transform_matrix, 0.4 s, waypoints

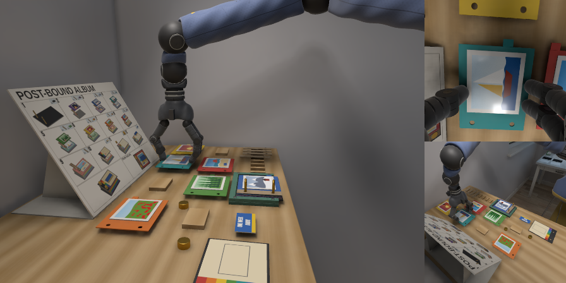R 870 -363 37, -1 0 -100, -94 -35 1, 75, tips 0 -48 175, 15 50 178, -15 49 178. Base. Camera 347 365 295, 46 -85 -23, -88 -48 -1
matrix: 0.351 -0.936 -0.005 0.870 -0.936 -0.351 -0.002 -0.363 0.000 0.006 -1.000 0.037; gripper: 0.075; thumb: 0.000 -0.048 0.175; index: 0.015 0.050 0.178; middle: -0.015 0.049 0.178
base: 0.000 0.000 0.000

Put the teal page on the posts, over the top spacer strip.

matrix: 0.351 -0.936 -0.003 0.833 -0.936 -0.351 -0.002 -0.357 0.001 0.004 -1.000 0.067; gripper: 0.061; thumb: 0.000 -0.038 0.174; index: 0.015 0.042 0.177; middle: -0.015 0.042 0.178
